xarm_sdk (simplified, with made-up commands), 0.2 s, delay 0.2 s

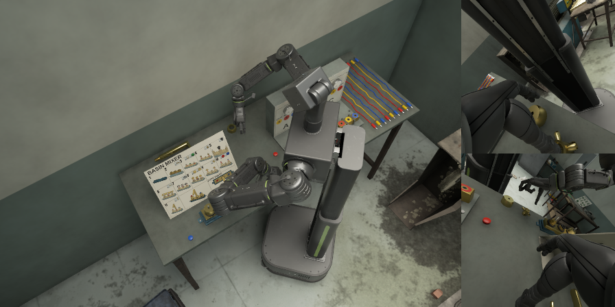R 405 -276 140, 0 0 -100, -27 96 0, 81, tips 12 -7 104, 20 86 105, 5 86 105, -9 34 55, -18 33 50. L 175 -11 86, 0 1 -100, 94 33 0, 80, tips 12 8 104, 20 -85 106, 6 -86 105, -8 -34 55, -18 -32 50. Base. Camera 57 791 1692, 20 -49 -85, -96 -26 -8
right.set_servo_cartesian([404.6, -275.8, 140.1, 179.9, 0.1, -164.6])
right.set_gripper_position(849)
right.move_thumb(12.4, -7.4, 104.1)
right.move_index(20.0, 85.6, 105.4)
right.move_middle(5.1, 85.7, 105.2)
right.move_ring(-8.6, 33.7, 55.2)
right.move_little(-18.1, 33.0, 49.9)
left.set_servo_cartesian([175.4, -10.9, 86.1, 179.9, -0.4, 109.2])
left.set_gripper_position(846)
left.move_thumb(12.4, 7.5, 104.1)
left.move_index(19.5, -84.7, 105.8)
left.move_middle(5.5, -85.9, 105.4)
left.move_ring(-8.1, -33.5, 55.4)
left.move_little(-17.7, -32.3, 50.2)
base.move(0.0, 0.0, 0.0)

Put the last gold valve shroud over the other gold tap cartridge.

right.set_servo_cartesian([404.5, -276.0, 140.1, 179.8, 0.1, -164.6])
right.set_gripper_position(847)
right.move_thumb(12.4, -7.3, 104.5)
right.move_index(19.9, 85.2, 105.4)
right.move_middle(5.2, 86.1, 105.4)
right.move_ring(-8.6, 33.7, 54.9)
right.move_little(-17.5, 33.1, 49.5)
left.set_servo_cartesian([132.0, -71.7, 54.5, 180.3, 0.2, 96.5])
left.set_gripper_position(850)
left.move_thumb(12.4, 7.7, 104.5)
left.move_index(19.6, -86.1, 105.7)
left.move_middle(5.5, -86.3, 105.2)
left.move_little(-17.5, -32.3, 50.4)
